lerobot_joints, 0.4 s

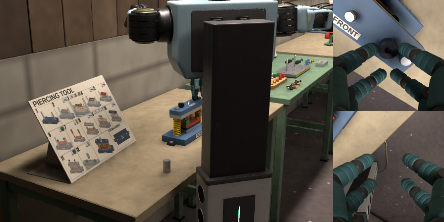R joints 81 71 -76 131 -89 96 -30, 363 -241 298, 0 0 -100, -1 -100 0, 34, tips 19 -25 131, 19 25 131, -19 25 131, -19 -25 131. L joints 91 -2 -113 76 -83 68 70, 437 -70 161, -1 1 -100, 99 -11 -1, 23, tips 19 19 130, 19 -20 130, -19 -10 127, -19 10 127. Torso joints 854. Base. Camera -1292 521 665, 92 -24 -30, -25 -97 -1
{"right_j1.pos": 80.7, "right_j2.pos": 71.2, "right_j3.pos": -76.4, "right_j4.pos": 131.5, "right_j5.pos": -89.2, "right_j6.pos": 95.7, "right_j7.pos": -29.7, "right_grip.pos": 30, "right_thumb_x.pos": 18.6, "right_thumb_y.pos": -25.4, "right_thumb_z.pos": 131.0, "right_index_x.pos": 18.6, "right_index_y.pos": 24.7, "right_index_z.pos": 131.1, "right_middle_x.pos": -18.6, "right_middle_y.pos": 24.8, "right_middle_z.pos": 131.0, "right_ring_x.pos": -18.6, "right_ring_y.pos": -24.6, "right_ring_z.pos": 130.7, "left_j1.pos": 90.6, "left_j2.pos": -2.3, "left_j3.pos": -112.9, "left_j4.pos": 75.6, "left_j5.pos": -83.1, "left_j6.pos": 68.3, "left_j7.pos": 69.9, "left_grip.pos": 21, "left_thumb_x.pos": 18.9, "left_thumb_y.pos": 19.3, "left_thumb_z.pos": 130.4, "left_index_x.pos": 18.6, "left_index_y.pos": -20.0, "left_index_z.pos": 130.5, "left_middle_x.pos": -18.6, "left_middle_y.pos": -9.9, "left_middle_z.pos": 127.5, "left_ring_x.pos": -18.6, "left_ring_y.pos": 9.9, "left_ring_z.pos": 127.4, "t1.pos": 853.6, "forward.pos": 0.0, "left.pos": 0.0, "turn_left.pos": 0.0}

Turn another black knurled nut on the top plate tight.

{"right_j1.pos": 80.7, "right_j2.pos": 71.2, "right_j3.pos": -76.4, "right_j4.pos": 131.5, "right_j5.pos": -89.2, "right_j6.pos": 95.7, "right_j7.pos": -29.7, "right_grip.pos": 31, "right_thumb_x.pos": 18.5, "right_thumb_y.pos": -25.5, "right_thumb_z.pos": 131.0, "right_index_x.pos": 18.6, "right_index_y.pos": 24.4, "right_index_z.pos": 131.0, "right_middle_x.pos": -18.6, "right_middle_y.pos": 24.9, "right_middle_z.pos": 130.9, "right_ring_x.pos": -18.6, "right_ring_y.pos": -24.8, "right_ring_z.pos": 130.7, "left_j1.pos": 90.2, "left_j2.pos": -1.7, "left_j3.pos": -112.6, "left_j4.pos": 77.3, "left_j5.pos": -84.5, "left_j6.pos": 68.4, "left_j7.pos": 52.1, "left_grip.pos": 3, "left_thumb_x.pos": 18.9, "left_thumb_y.pos": 2.8, "left_thumb_z.pos": 123.9, "left_index_x.pos": 18.6, "left_index_y.pos": 5.7, "left_index_z.pos": 119.3, "left_middle_x.pos": -18.6, "left_middle_y.pos": 7.9, "left_middle_z.pos": 119.2, "left_ring_x.pos": -18.6, "left_ring_y.pos": -8.0, "left_ring_z.pos": 119.2, "t1.pos": 853.6, "forward.pos": 0.0, "left.pos": 0.0, "turn_left.pos": 0.0}
